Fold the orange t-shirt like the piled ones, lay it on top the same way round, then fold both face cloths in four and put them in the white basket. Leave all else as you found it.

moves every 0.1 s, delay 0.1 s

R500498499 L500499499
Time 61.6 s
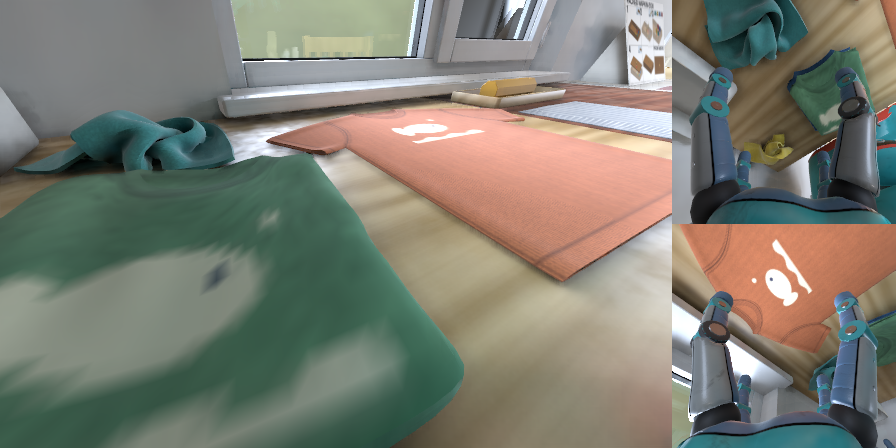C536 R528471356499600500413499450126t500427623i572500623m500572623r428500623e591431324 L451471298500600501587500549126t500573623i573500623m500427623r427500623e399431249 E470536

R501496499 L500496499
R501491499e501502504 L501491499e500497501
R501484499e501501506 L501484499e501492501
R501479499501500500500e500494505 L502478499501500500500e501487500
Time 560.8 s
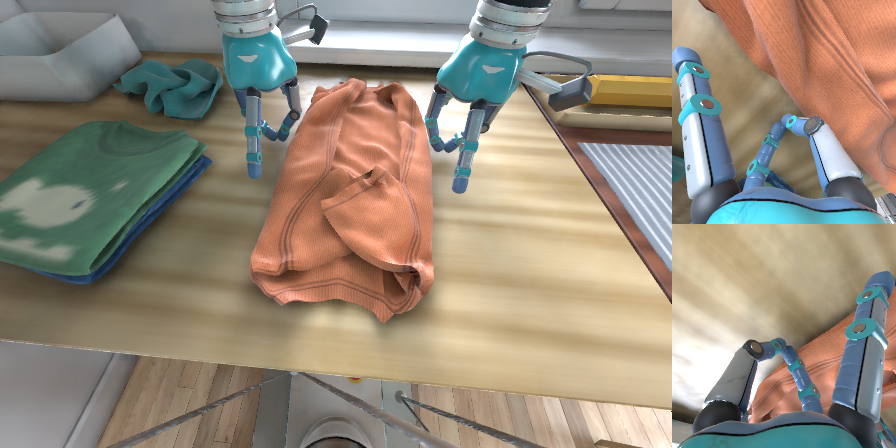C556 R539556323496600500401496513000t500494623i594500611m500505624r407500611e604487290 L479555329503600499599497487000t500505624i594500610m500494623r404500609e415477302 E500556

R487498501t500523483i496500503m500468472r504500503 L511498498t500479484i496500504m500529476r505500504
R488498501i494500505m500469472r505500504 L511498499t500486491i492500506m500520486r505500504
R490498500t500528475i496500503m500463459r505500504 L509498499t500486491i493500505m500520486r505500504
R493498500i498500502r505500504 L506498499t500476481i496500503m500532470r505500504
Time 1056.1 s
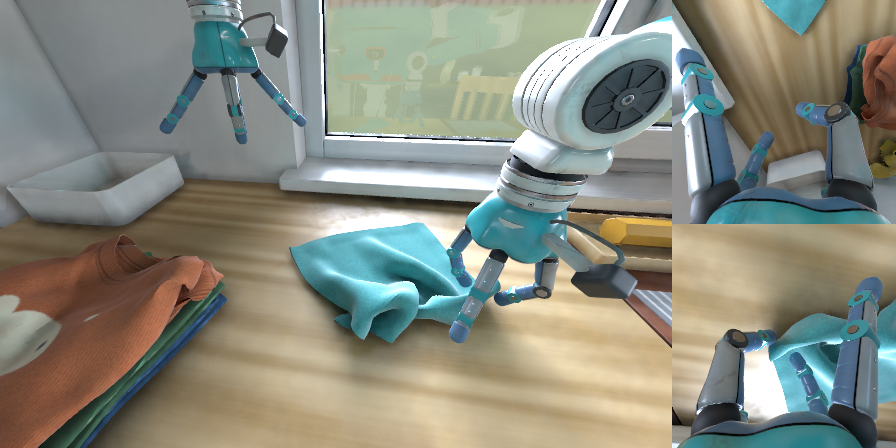C535 R546559302500600500427500569029t500478623i589500615m500521623r410500614e612482285 L465523346501600497530497405039t500526623i593500612m500474623r404500609e412462299 E500535

Ri505500496 L498499499500499500500
hold
R500498499
Rt500499500i503500497 L501498499m500499500
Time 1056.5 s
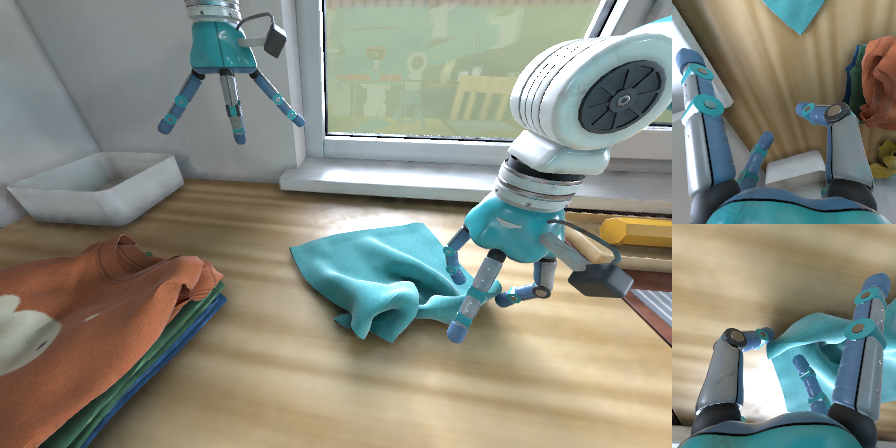C535 R546560302500600500427500569034t500476624i592500612m500524623r404500609e612482285 L465523346501600497531497405039t500526623i593500612m500474623r404500609e411462298 E500535

R500495500i503500497 L502500498501498500500
R500491500t500498500i503500497m500502500 L504501497501495500500t500501500m500499500
R500486500 L505503495501491501500m500499500
R501482501t500497500m500503500 L507505494501488501500t500502500m500499500
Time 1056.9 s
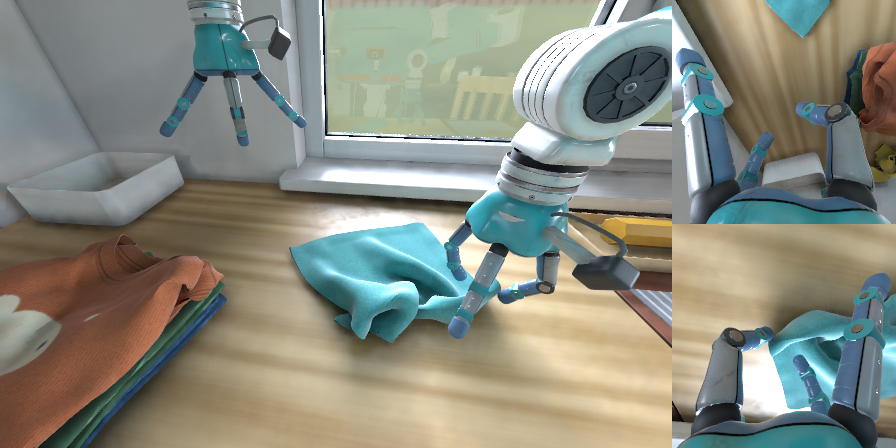C535 R546557302500600500427500569037t500475624i592500612m500525623r404500608e612481285 L466524345501600498536498407041t500527623i593500612m500473623r404500609e411462298 E500535

R501480503 L510506493501486500500m500499500
R501481503500499500500t500497500m500503500 L511507493501485500500m500499500
R500486504500496500500 L510506493501485501500
R500490504500492500500 L510506493501486501500
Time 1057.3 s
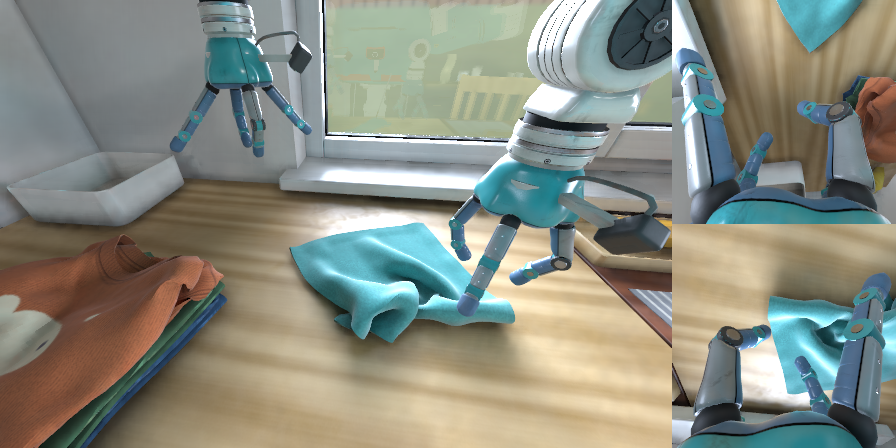C535 R546550304500600500426500568043t500472624i592500612m500528623r404500608e613477285 L470527343500600499555499416043t500528623i593500612m500472623r404500609e413463299 E500535

R500494505500488500500 L510505493501489500500
R500496506500485500500 L510505493501491500500
R499496508500483500500 L509505493500492500500
R498496509501483500500 L509505493500492500500
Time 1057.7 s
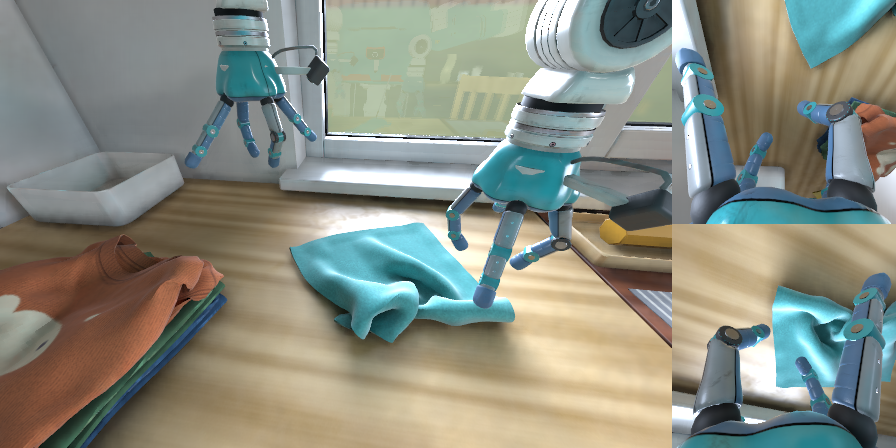C535 R546548306500600500415500552044t500471624i592500612m500529624r404500608e613475285 L474530340500600500568500426044t500529623i593500612m500472623r404500609e415464299 E500535

R498497509501483500500 L509505493500492500500
R498497510500483500500 L510504493500492500500
R498497511500483500500 L510504493500492500500
R497497512500483500500 L509504494500492500500
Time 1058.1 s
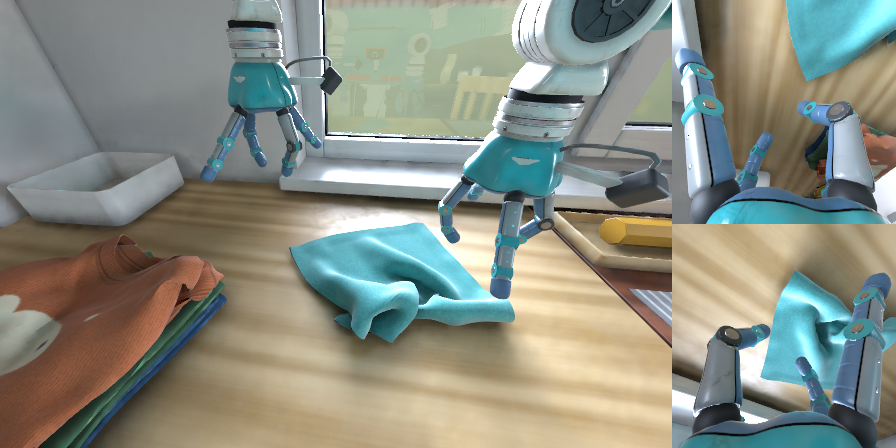C535 R545547311500600500404500529044t500471624i592500612m500529624r404500608e611474287 L478533337500600500576500435044t500529623i593500612m500472623r404500609e417465300 E500535

R496497512500483500500 L508504494500492500500
R496497512500484501500e494495504 L508504494501492500500
R497497512500484501500e493496504 L509504493501492500500
R496498513500483500500 L509504493500491500500
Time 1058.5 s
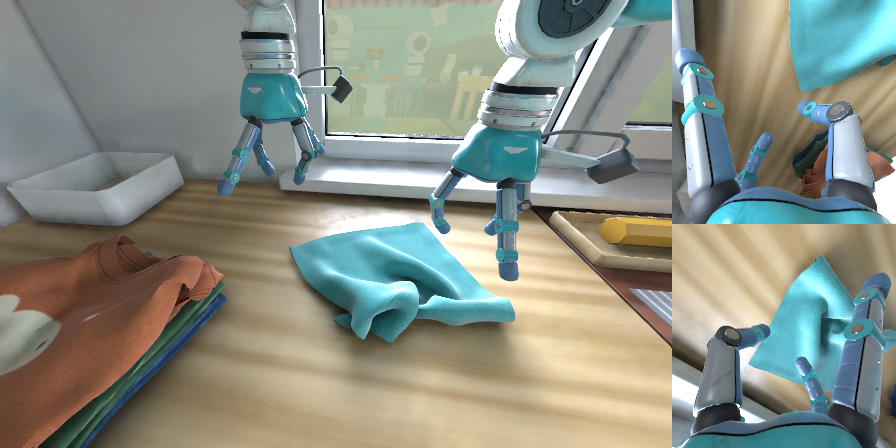C535 R544546317500600500400500504044t500471624i592500612m500529624r404500608e608473288 L482535335500600500584500445044t500529623i593500612m500472623r404500609e420466300 E500535

R496498513501483500500 L508504494500491500500
R496498513501483500500 L508505495500492500500
R496497513500483500500 L508505495500492500500
R496498513500483500500 L507506494500492500500
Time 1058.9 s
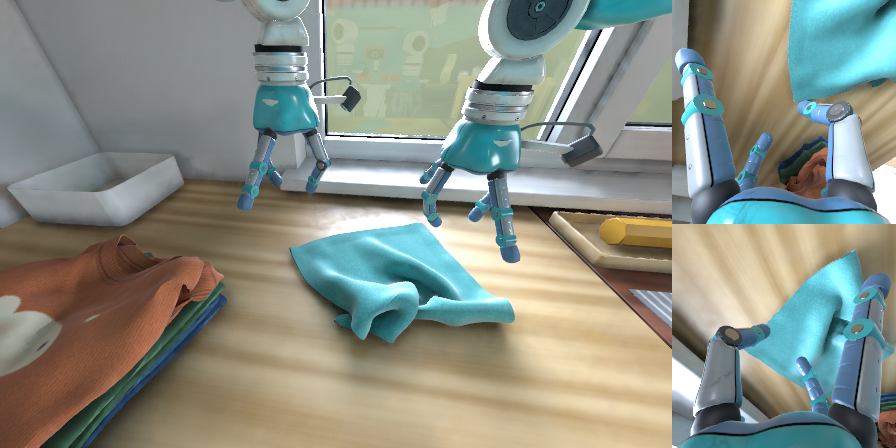C535 R542546322500600500402500478044t500471624i592500612m500529624r404500608e605473290 L485538333500600500590500456044t500529623i593500612m500472623r404500609e422468301 E500535

R496498512500483500500 L506507494500492500500
R496499511501483500500 L506507494500492500500
R496499511501483500500 L506508495500491500500
R496500511500483501500 L507508495500491500500
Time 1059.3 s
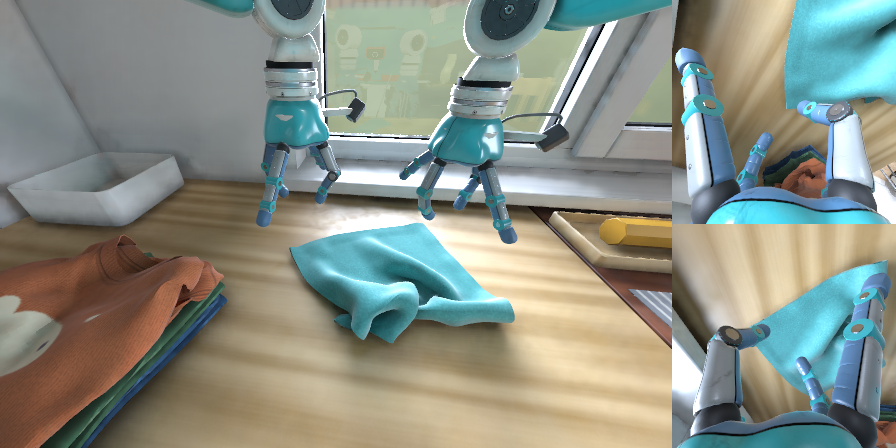C535 R541546328500600500411500454044t500471624i592500612m500529624r404500608e601474292 L488542331500600500595500468044t500529623i593500612m500472623r404500609e425470301 E500535

R497502511500483500500 L506510495500492500500
R497506510500483500500 L505512496501492500500
R496510509500484500500 L505514496501491500500
R496513509500484500500 L505515495500491500500
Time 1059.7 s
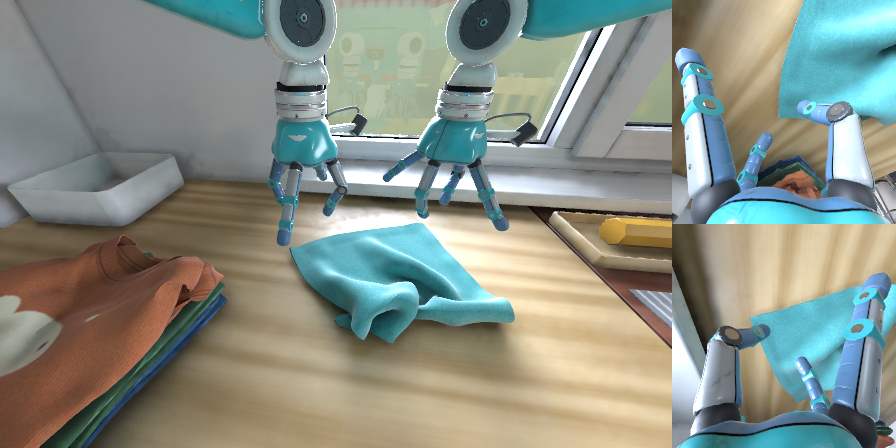C535 R539548333500600499426499433044t500471624i592500612m500529624r404500608e598475293 L491547329500600500598500481044t500529623i593500612m500472623r404500609e427472301 E500535

R497513509501485500500 L504514496500492500500
R497511508501487500500 L503512497500494500500
R498508505501490500500 L502509498500495500500
R498506503500493500500 L501506498500496500500
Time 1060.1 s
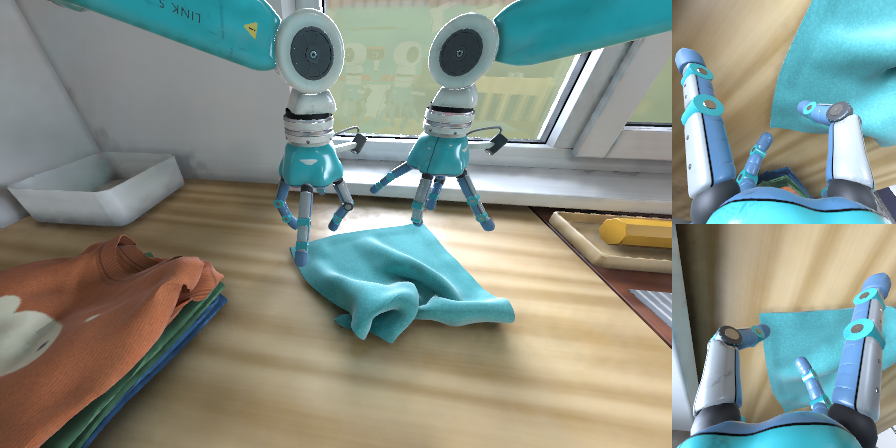C535 R538554337500600500442500419044t500471624i592500612m500529624r404500608e593479295 L492554328500600500600500491044t500529623i593500612m500472623r404500609e429476301 E500535

L501502498
hold
L500499499
hold
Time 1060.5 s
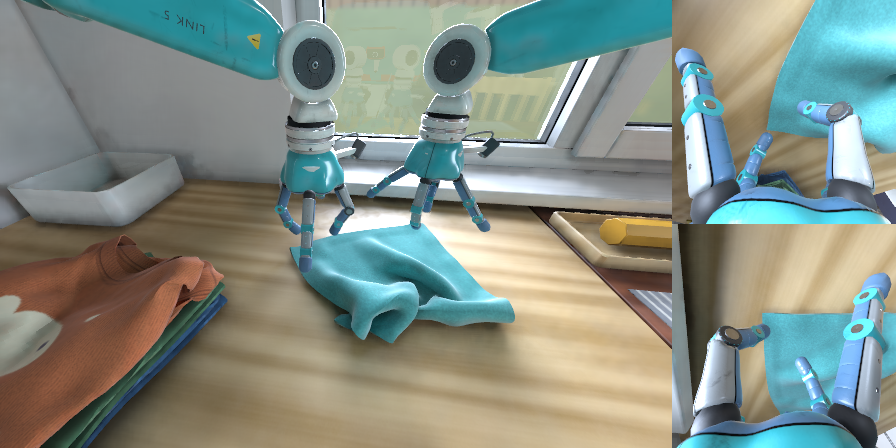C535 R537555337500600499445499416044t500471624i592500612m500529624r404500608e592481295 L493555328500600500600500494044t500529623i593500612m500472623r404500609e430478300 E500535

R500499500
R500501500 L500500499
R500502499 L500502499m500499500
R500504498e500500500 L499504498
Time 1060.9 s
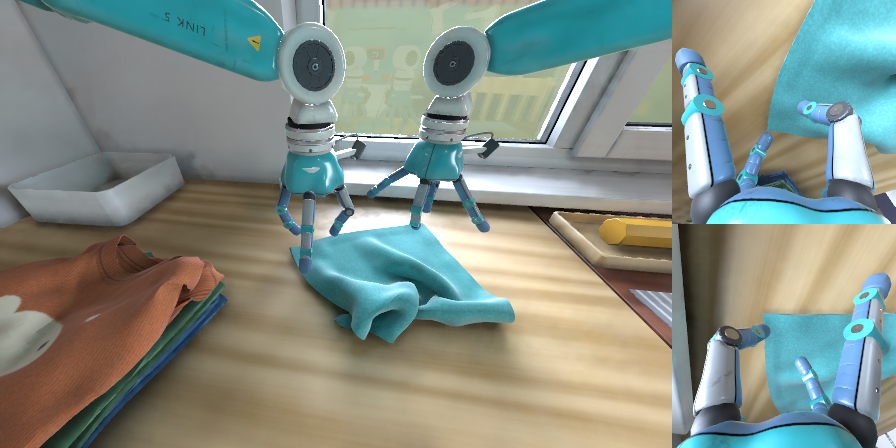C535 R538556338500600499445500416044t500471624i592500612m500529624r404500608e592481295 L493556328500600500600500494044t500529623i593500612m500472623r404500609e430478300 E500535

R500506499e499501500 L499506498
R499508499501500501500 L499507498500501500500
R499509498m500501500 L500508498t500501500
R500509498 L500508498
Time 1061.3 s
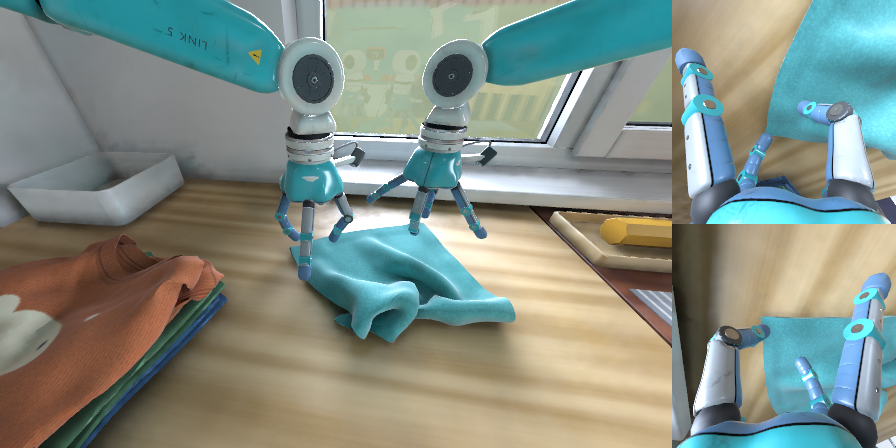C535 R537559337499600500445500416044t500471624i592500612m500529624r404500608e592482295 L492558327500600500600500493045t500529623i593500612m500471623r404500609e430479300 E500535

R500507499 L499507498
R500505499 L499505498501501499500
R500503499 L500503498
L500500499500500500500
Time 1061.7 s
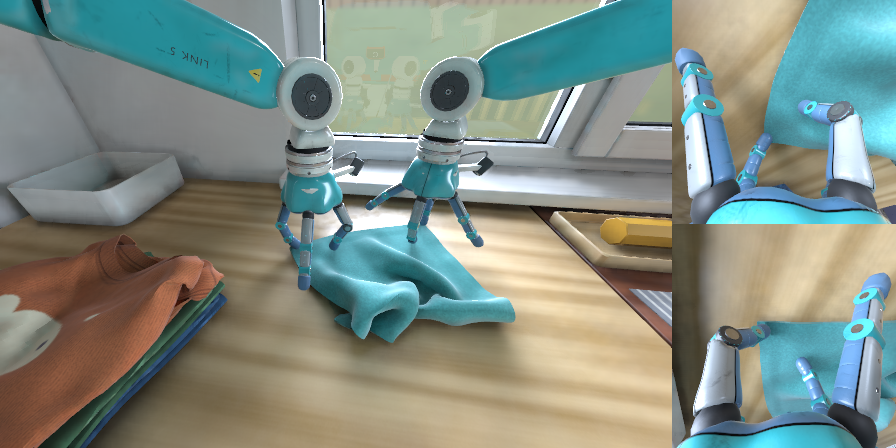C535 R537562337499600500445500416045t500471624i592500612m500530624r404500608e591484295 L492562327500600500600500492046t500529623i593500612m500471623r404500609e430482300 E500535

R500499500
R500499500
L500499499
hold
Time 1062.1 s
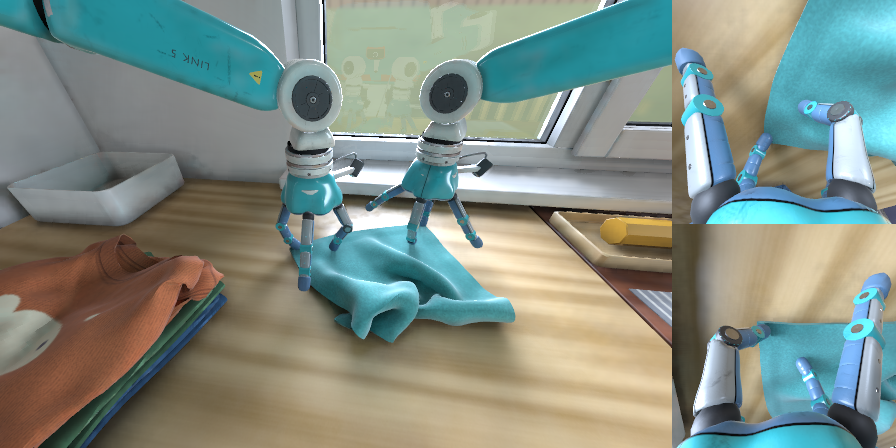C535 R537563337499600500445500416045t500471624i592500612m500530624r404500608e591484295 L492562327500600500600500493046t500529623i593500612m500471623r404500609e430482300 E500535

Rt500499499
R500499499
R500500499m500500499 L500500499
R500501499 L500501499
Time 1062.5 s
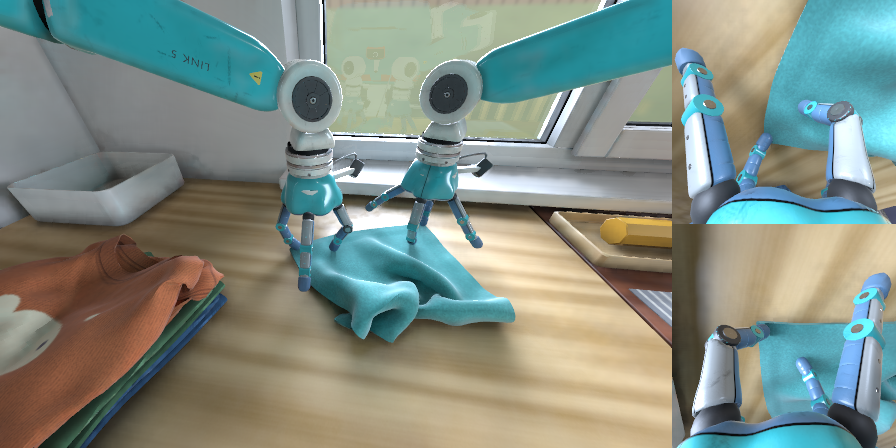C535 R537563337499600500445500416046t500470623i592500612m500530623r404500608e591484295 L492562327500600500600500493046t500529623i593500612m500471623r404500609e430482300 E500535

R500502499 L500502499
R500502499m500499500 L500502499
Rt500504499i503500497m500493498r501500501 Lm500499500
Rt500509498i501500499m500487496r504500503
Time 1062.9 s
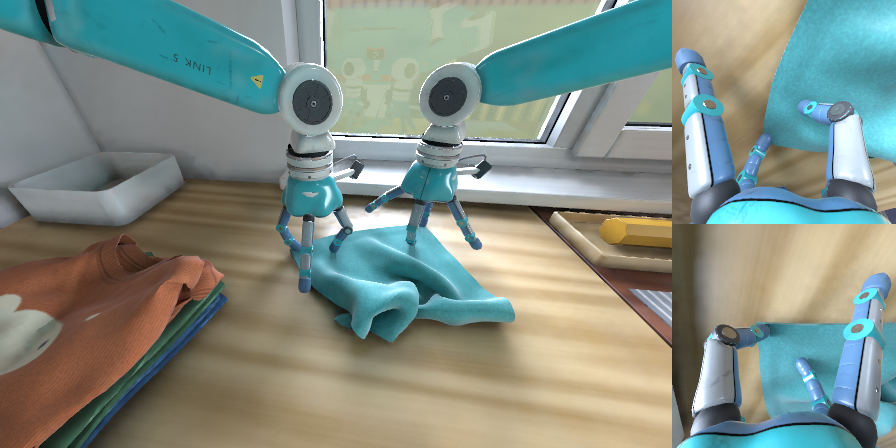C535 R537564337499600500445500416045t500470622i592500612m500529622r404500608e591485295 L492563327500600500600500493046t500529623i593500612m500471623r404500609e430483300 E500535

Rt500512496i498500502m500482494r505500504
R500501499t500508498i496500503m500488497r505500504 L499502499
R500501499t500503500i496500503m500496500r505500504 Lt500501501
R500501500t500499502i498500501m500502502r503500502 L499501499t500498499m500504499
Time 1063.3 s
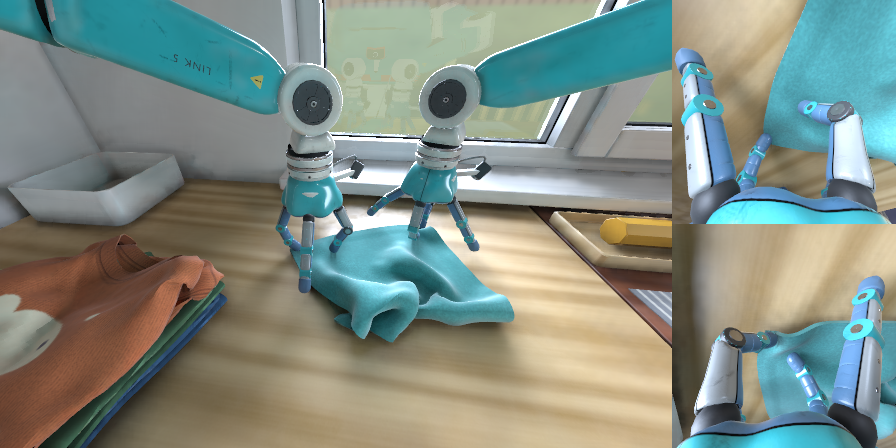C535 R537564337499600500445500416018t500481619i589500615m500513618r409500612e591485295 L492563327500600500600500493046t500529623i593500612m500471623r404500609e430483300 E500535

Rt500495502i503500498m500507503r499500499 Lt500491497i501500499m500514496r502500502
Rt500491503i507500495m500512504r494500496 Lt500484494i498500501m500522491r505500504
Rt500490503i507500494m500513504 L500501500t500485494i496500503m500521491r507500505
R500501499t500490504m500512504r495500496 L500501500t500492498i496500503m500510497r506500504
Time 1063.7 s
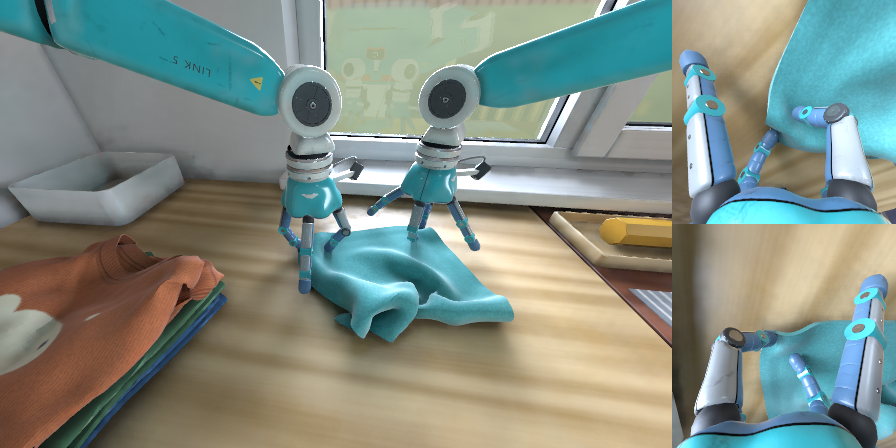C535 R537564338499600501445500416027t500479620i592500612m500519620r407500611e590485295 L492563327500600500600500493019t500518619i590500614m500486617r407500612e430483300 E500535

Rt500491503i503500497m500511503 Lt500499502i497500502m500499503r505500504
Rt500491503i502500498m500511503 L500500500t500503503m500494505r506500504
Ri502500498m500510503 L500501500t500503503m500494504
R501502499t500492503i502500498m500509503 Li503500498m500496503
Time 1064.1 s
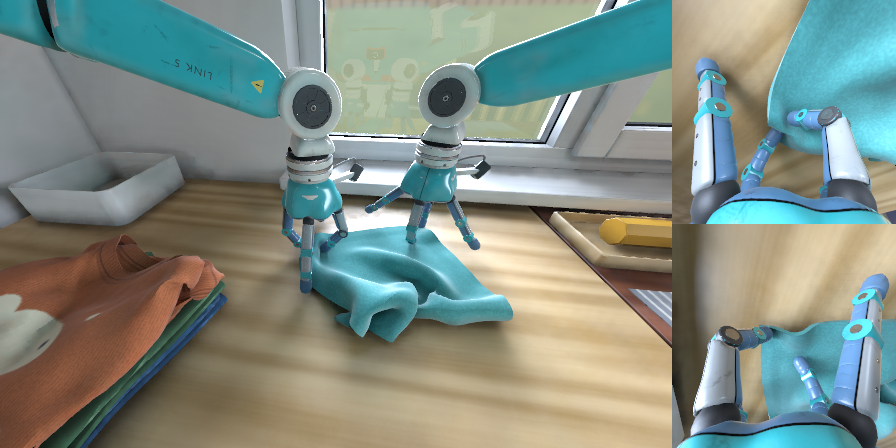C535 R537564338499600501445500416039t500473622i591500613m500526622r405500610e591485295 L492564327500600500600500493013t500514619i583500619m500489618r414500617e431483300 E500535

Lt500502503i506500496m500496503r502500501
Ri504500497 Lt500503503i507500495m500496503r499500499
R501502499 Li506500495m500496503r496500498
Rt500503499i506500495m500496499r499500499 Lt500505503i503500497m500495503r495500497
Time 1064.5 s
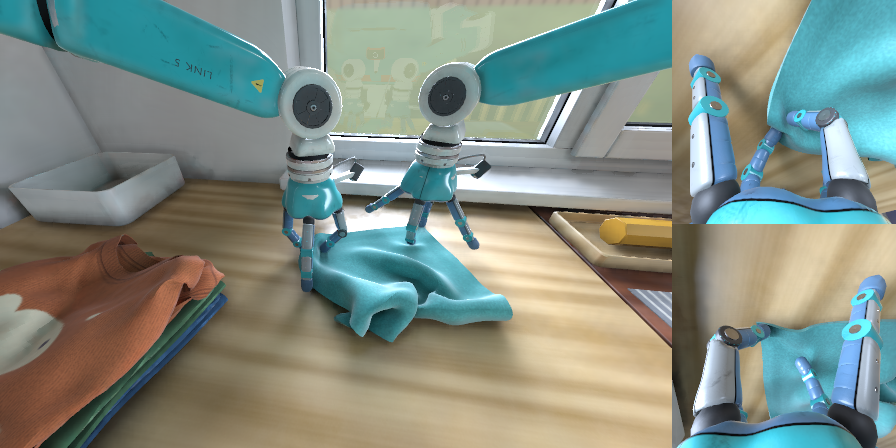C535 R537563338499600501445500416044t500471624i591500613m500529623r405500610e591485295 L492564327500600500600500493013t500513620i587500616m500487620r416500618e431483300 E500535

Rt500511496i502500498m500486495r501500501 Lt500508503i506500495m500492503r493500495
R501502499t500516494i498500502m500478491r504500503 Lt500512503i506500495m500488503r492500493
Rt500514495i494500505m500481492r506500505 Lt500512503m500487503r492500493
Rt500506498m500491497r506500504 L499502499t500512503i504500497m500487503
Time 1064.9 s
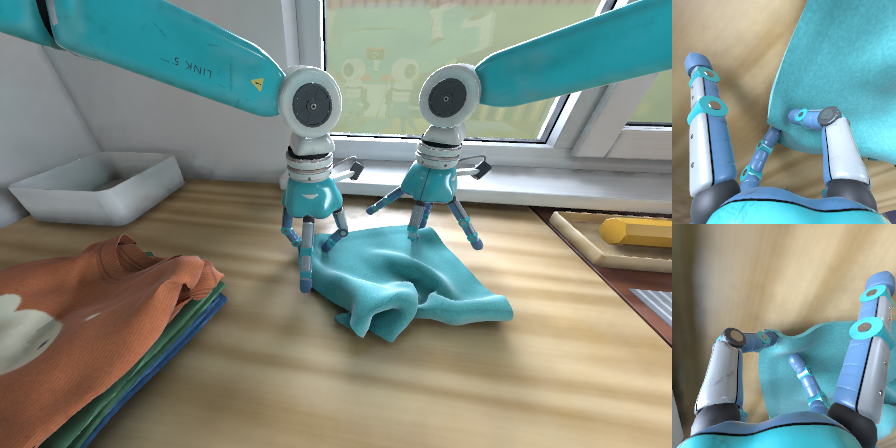C535 R537564337499600500445500416017t500483619i593500611m500514618r408500612e591485295 L492564327500600500600500493021t500517621i589500614m500484621r408500612e431483300 E500535

R500500500t500500501i495500504m500501502r505500504 Lt500511503m500487503r498500498
R500501500t500497503i495500503m500505504r506500504 L500502498t500511503m500488503
R500502500t500497503i497500502m500506504r505500503 L500502498t500510502i503500497m500489502r499500500
R500502499t500497503i500500499m500505503r501500500 L500502499i503500497m500491503
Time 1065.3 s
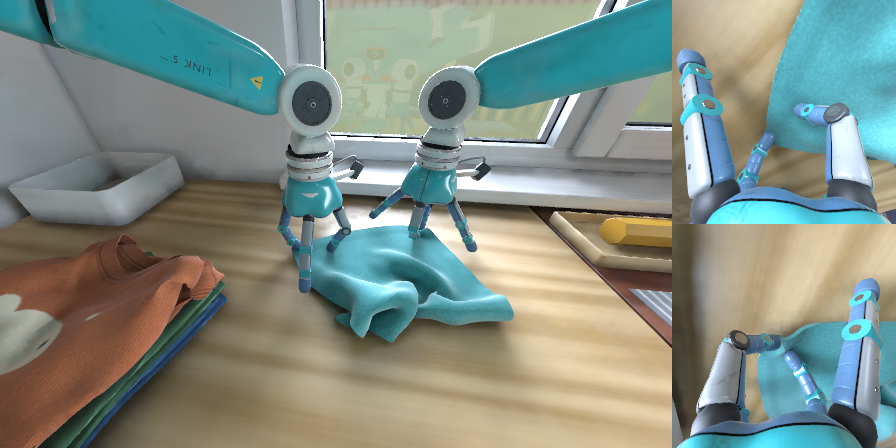C535 R537564338499600500445500416012t500486619i586500617m500511618r414500617e590485295 L492563327500600500600500493038t500525623i592500612m500475622r405500609e430483300 E500535

Ri500500499m500504503r499500499 L499502499t500504501i504500497m500496501
Rm500504503 Lt500494499i503500497m500507499r502500502
Rt500496503i502500499m500504503r497500498 Lt500487496i500500499m500517494r504500503
Ri504500498m500505503r496500497 Lt500481492i496500504m500524489r506500505
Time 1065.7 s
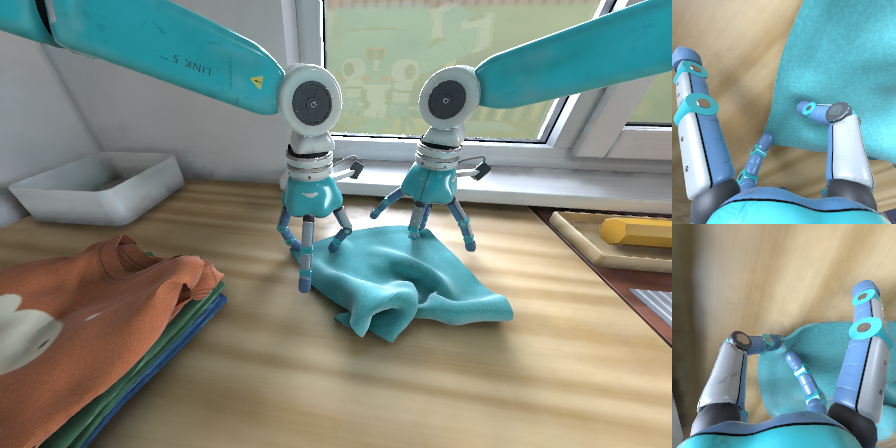C535 R537564338499600501445500416012t500487620i585500616m500512620r415500617e591485295 L492563327500600500600500493037t500526622i594500611m500475622r404500609e430483300 E500535

Ri505500497r495500496 Lt500488495i495500504m500517493r505500504
R500502499t500495503r496500497 Lt500495499i495500504m500505499r505500504
Rt500492503i504500497m500508503r495500497 L500500500t500502503i494500504m500496504r505500504
R500502499t500490503i505500496m500511503r495500496 Lt500503503i494500504m500494504r506500504
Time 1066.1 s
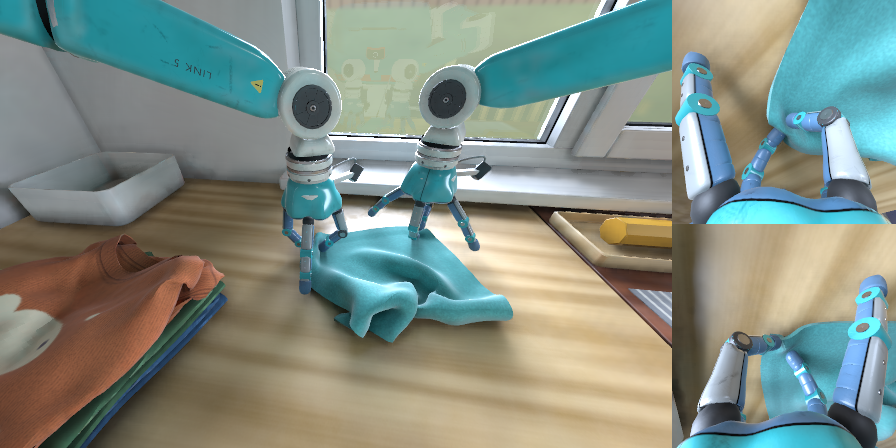C535 R537564338499600501445500416013t500487620i591500613m500513620r410500613e591485295 L492564327500600500600500493007t500512618i589500615m500492616r411500614e430483300 E500535

R500502499t500489503i505500496m500511503r495500496 L500501500t500502503i494500504m500495504
Rt500490503m500511503 Li495500503r501500501
R501502499t500490503i502500498m500510503 L500502500i499500500m500497503r500500499
Rt500491503m500510503 Lt500502503i503500498r498500499
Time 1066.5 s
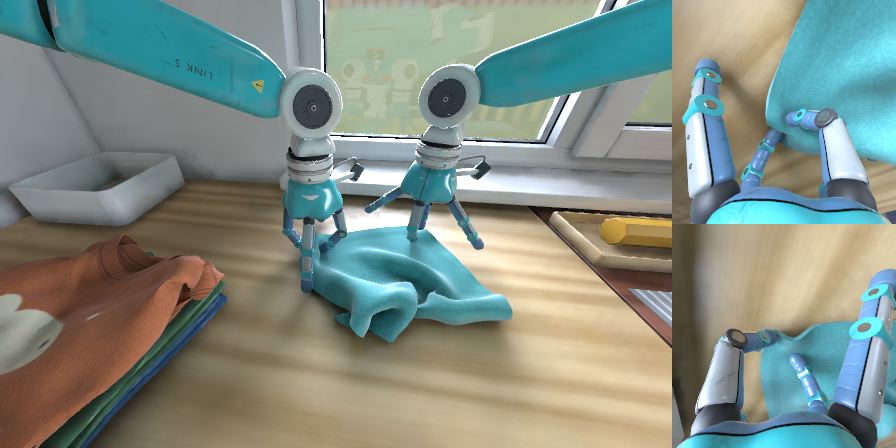C535 R537564338499600501445500416026t500480622i596500609m500520622r404500608e591485295 L492564327500600500600500493010t500512620i582500619m500489619r414500617e431483300 E500535

Rt500491502m500509502 L499502500t500503503i506500496m500496503r497500498
Rt500500501i501500499m500499500 Lt500505503i506500497r496500497
R501502499t500507498i499500500m500490497r502500502 Lt500508503i507500495m500493503r496500497
Rt500513495i497500502m500482492r505500504 L499502500t500511503i508500494m500490503r493500494
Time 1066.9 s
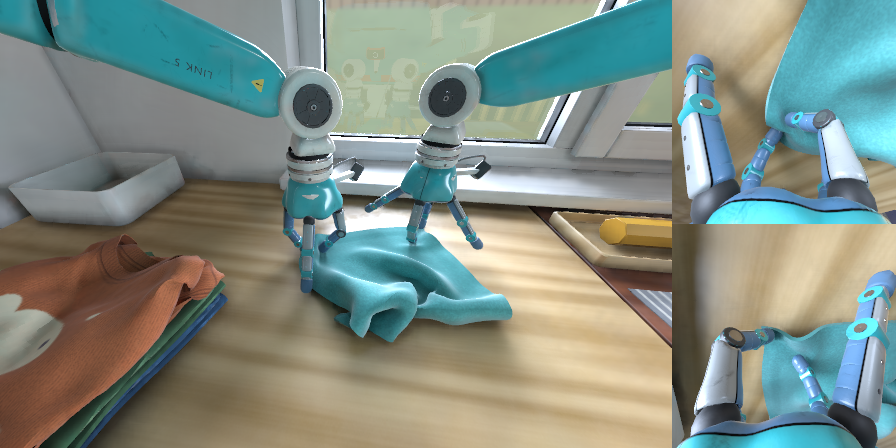C535 R537564338499600501445500416031t500477622i594500610m500522622r403500608e591485295 L492564327500600500600500493010t500511620i589500615m500489620r413500616e431483300 E500535

Rt500515493i496500504m500479490r506500505 Lt500511503i504500496m500489503
Rt500507497i496500503m500489495r505500504 Lt500511503i506500494m500489503r494500495
R500500500t500500502i497500502m500500502r505500504 L499501499t500511503i503500497m500489503r495500495
R500501500t500497503i496500503m500505504r505500504 Lt500510503i504500496m500489503r495500495
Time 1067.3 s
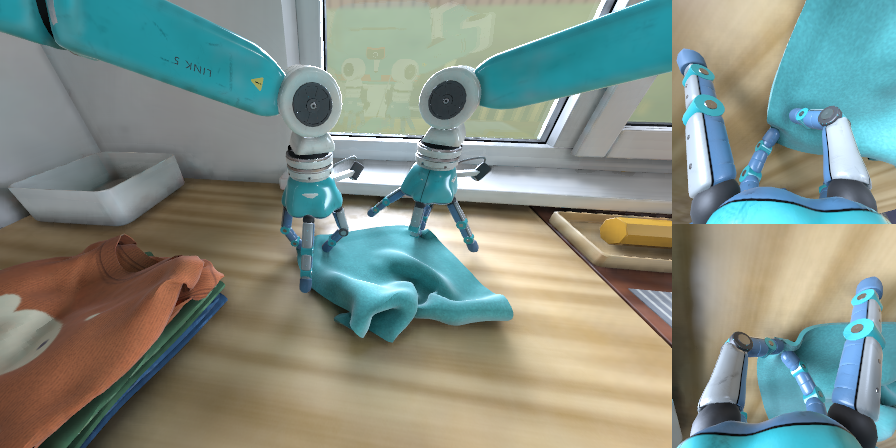C535 R537564337499600500445500416002t500490617i588500615m500505615r409500613e591485295 L492563327500600500600500493023t500518621i592500612m500482621r407500612e430483300 E500535

Rt500496503i496500502m500506504r506500504 Lt500509502m500490503r497500497
R500502499t500496503i499500501m500505504r503500502 Lt500507502m500491503r498500498
Ri502500499r499500499 Lt500503501m500496501r497500497
Rt500497503i502500498m500504503r498500499 L500502499t500494499i503500497m500507498r498500498
Rt500496503i505500496m500505503r498500498 Lt500487495i501500500m500517493r501500500
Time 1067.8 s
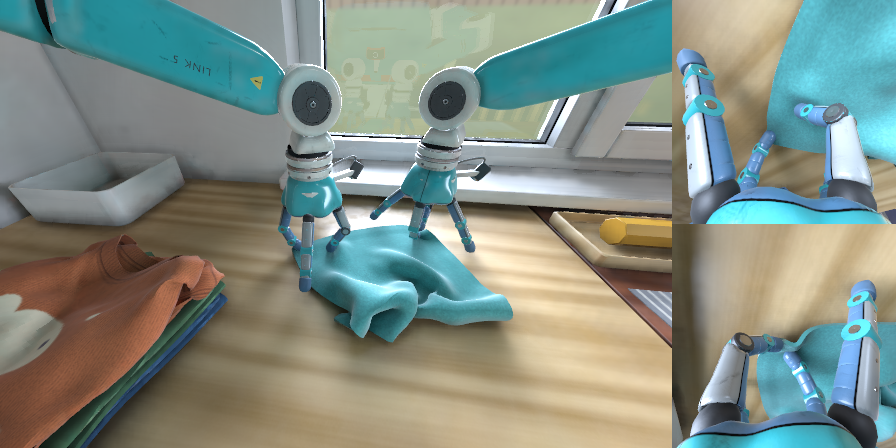C535 R537564338499600501445500416006t500489619i586500617m500509619r414500617e591486295 L492563327500600500600500493034t500524623i592500612m500477622r407500612e430483300 E500535

Ri506500496r497500498 Lt500483492i498500502m500523489r503500502
Rt500495503i507500494m500505503r495500496 Lt500489495i496500503m500515493r504500503
R500502499i506500495m500506503 L500500499t500498500i495500504m500503500r503500502
Ri503500498r495500496 L500500499t500501502i495500504m500497503
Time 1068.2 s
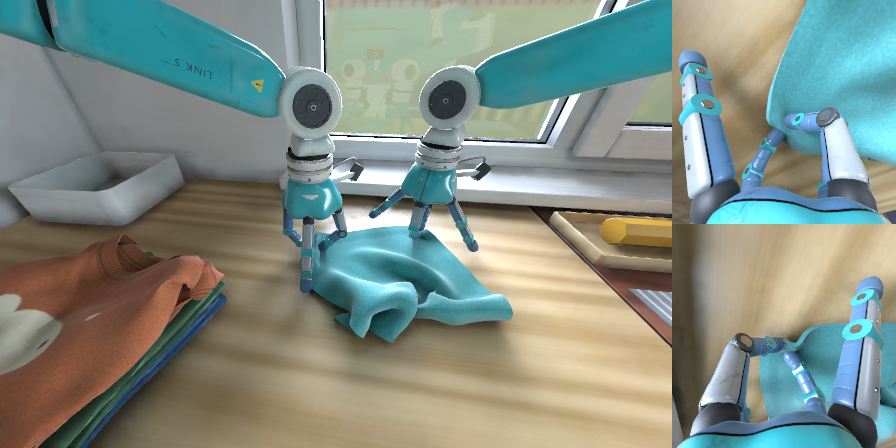C535 R537564338499600501445500416006t500490619i590500614m500509619r411500615e591485295 L492564327500600500600500493004t500511617i591500613m500493616r413500616e431483300 E500535

R500502499t500495503 L500501500t500502503i496500503m500495504
Ri501500500m500505503r497500498 Li499500501
R500502499i501500499 L499502499i501500499m500496503r495500497
Ri502500499 Lt500502503i503500498m500496503r494500496
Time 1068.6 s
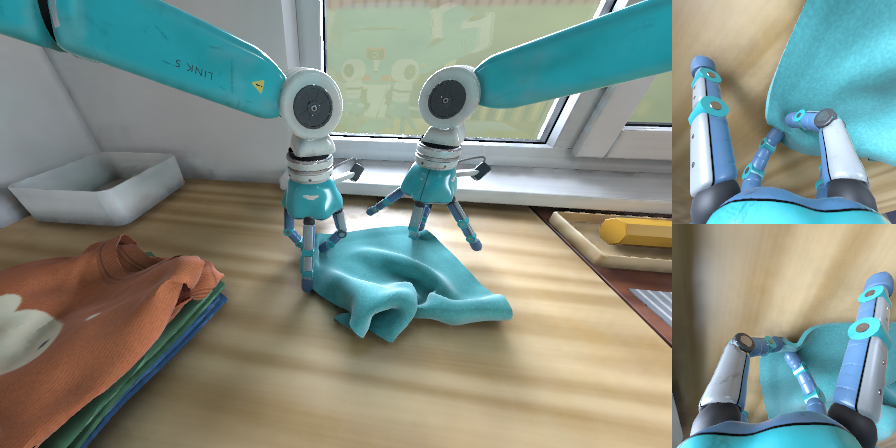C535 R537564338499600501445500416008t500489620i593500611m500511620r407500611e590485295 L492564327500600500600500493007t500511619i586500617m500491619r417500619e431483300 E500535

Rt500495503i503500498m500505503r498500498 L499502500t500503503i504500497m500496503r493500495
Rt500493503m500507503r497500497 Lt500506503i504500497m500493503r494500495
Rt500491503i502500498m500509503 Lt500509503i508500494m500490503r495500496
Rt500491503i502500498m500510503r498500498 L499502499t500510503m500490503r495500496
